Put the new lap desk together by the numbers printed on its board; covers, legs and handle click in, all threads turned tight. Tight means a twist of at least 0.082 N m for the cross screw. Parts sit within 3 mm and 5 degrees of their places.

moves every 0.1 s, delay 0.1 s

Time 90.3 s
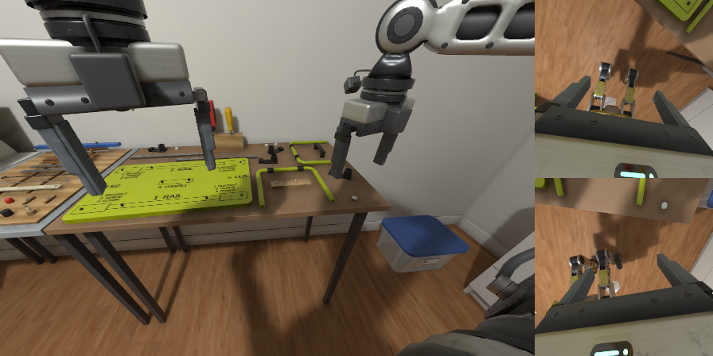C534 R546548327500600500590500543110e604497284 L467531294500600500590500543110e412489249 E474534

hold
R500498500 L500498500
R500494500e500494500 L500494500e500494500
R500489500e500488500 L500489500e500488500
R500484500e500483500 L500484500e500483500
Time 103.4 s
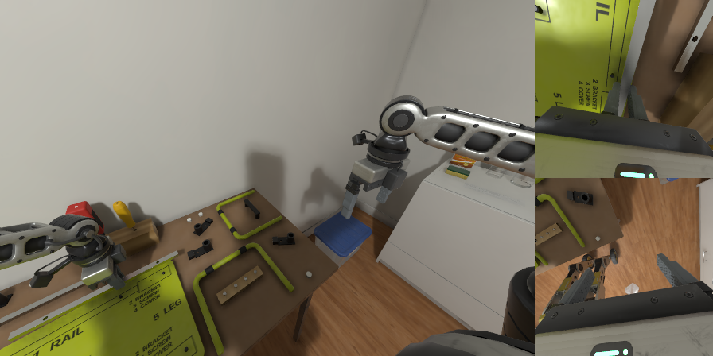C534 R559577330500600500590500543110e616533286 L399631309499600500441499581015e390538251 E475534

L517497439499499500500e476497452
L516498438499499500500e480501454
L516499438e484504453
L516499439499499500500e487506451
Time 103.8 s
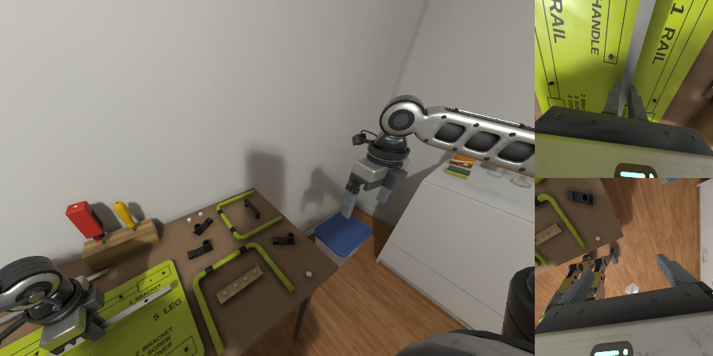C534 R559577330500600500590500543110e616534286 L406630282499600500440499580015e379536230 E474534

L517499439e490509448
L516500442e495511450
L514503447500499500500e499508456
L510509463
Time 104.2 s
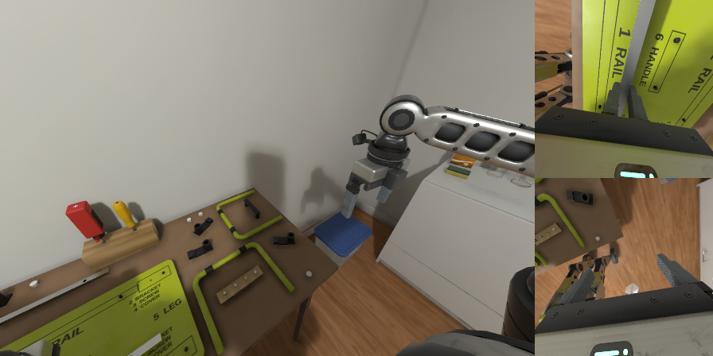C534 R559577330500600500590500543110e616534287 L413630253499600500439499579015e375540203 E474534

L506515481
L502512493
hold
hold
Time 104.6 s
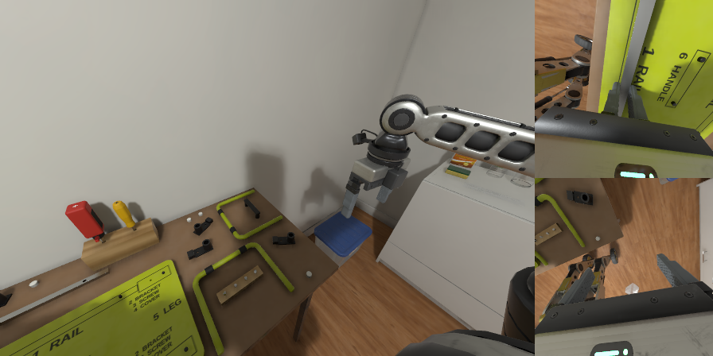C534 R559576330500600500590500543110e616534286 L415634248499600500439499579015e375542200 E475534

hold
L499501500499500500500
L499502499
L500503498
L500504499
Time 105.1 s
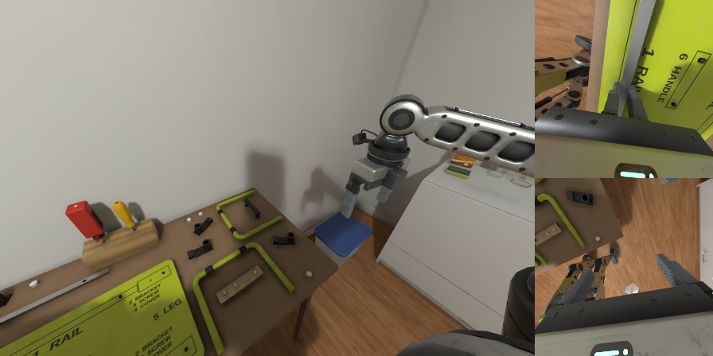C534 R559576330500600500590500543110e616534287 L415635248499600499439500579015e375542201 E475534

L500504500
L500504500
L500504500
L500504500
